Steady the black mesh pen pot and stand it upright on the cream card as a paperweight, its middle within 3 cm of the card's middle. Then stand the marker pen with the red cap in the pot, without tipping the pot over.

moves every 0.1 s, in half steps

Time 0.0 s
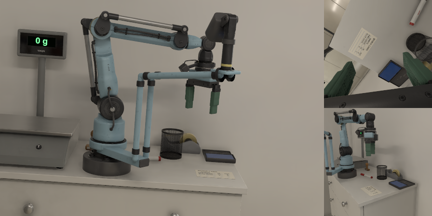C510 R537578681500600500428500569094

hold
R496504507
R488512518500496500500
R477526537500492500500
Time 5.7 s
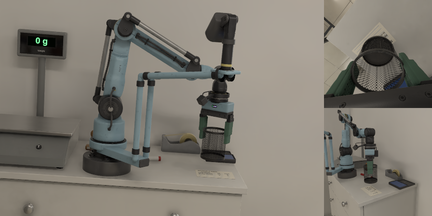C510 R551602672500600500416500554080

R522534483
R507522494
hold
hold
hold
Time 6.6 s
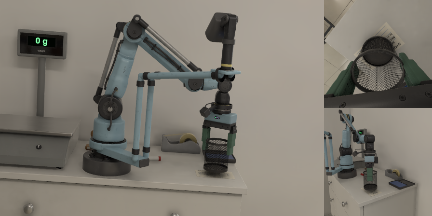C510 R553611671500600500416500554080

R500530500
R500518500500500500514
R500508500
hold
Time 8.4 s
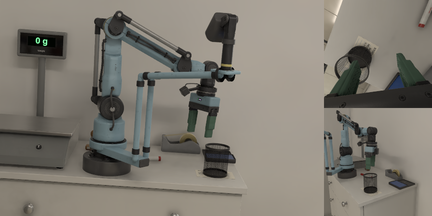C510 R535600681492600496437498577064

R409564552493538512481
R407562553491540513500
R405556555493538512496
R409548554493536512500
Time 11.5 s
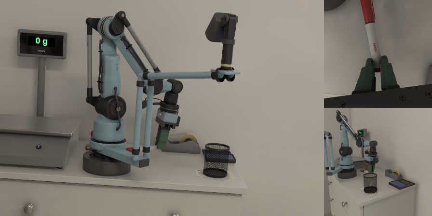C510 R506616698488599497475500597016

R525412493508500471500
R532412489507500467500
R540410487509500464500
R547414483510500462500
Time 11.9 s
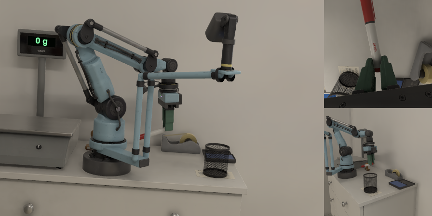C510 R513598696510599503475500597016

R554422479510500462500
R560430477510500460500
R566438475508500460500
R569446472508500462500
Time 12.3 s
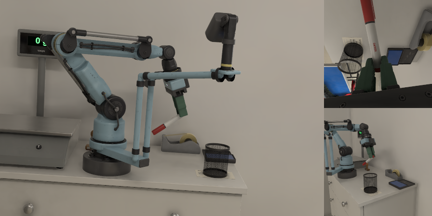C510 R525584691536593509474500597016

R574454469510500462500
R580462465510500462500
R585470462510500462500
R589474461508500462500
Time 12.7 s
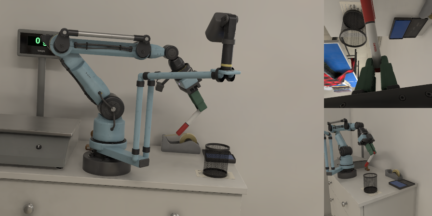C510 R541577684558580516474500597016

R591478460508500462500
R589480461508500462500
R583480462509500464500
R570482468508500469500
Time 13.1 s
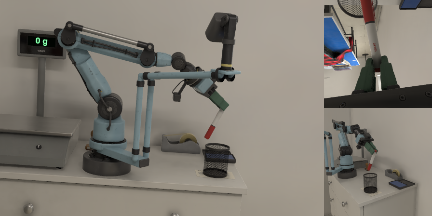C510 R558573677576562520474501597016

R552486477506500478500
R531492485504500486500
R515496494
hold
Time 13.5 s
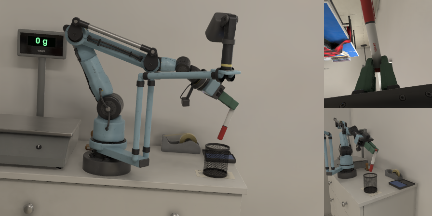C510 R564571674581554522474500597016

hold
R498514501
R498530499
R495554497
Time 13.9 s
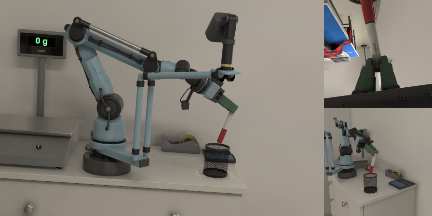C510 R564575674581554522474500597016

R493574498
R491588498
R491588496
R491576496
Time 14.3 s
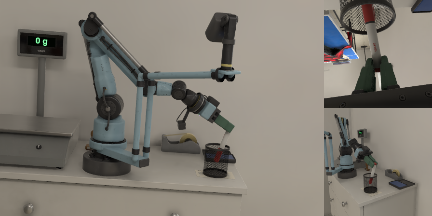C510 R562592673581554522474500597016

R493558498
R494540500
R496524499500500500523
hold
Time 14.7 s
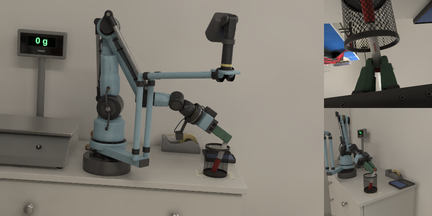C510 R561599673581554522474500597016

R500504500
hold
R500500500
hold
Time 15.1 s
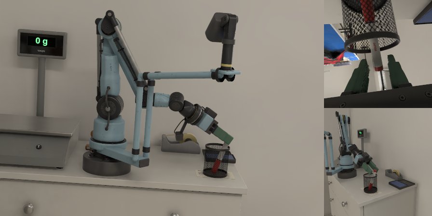C510 R561599673581554522474500597039

hold
hold
R491492498
R480480495
R471466492
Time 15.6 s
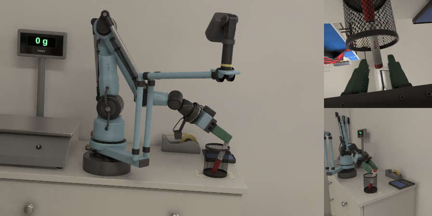C510 R559597673581554522474500597039

R466454491
R464444491
R466434491
R471430492
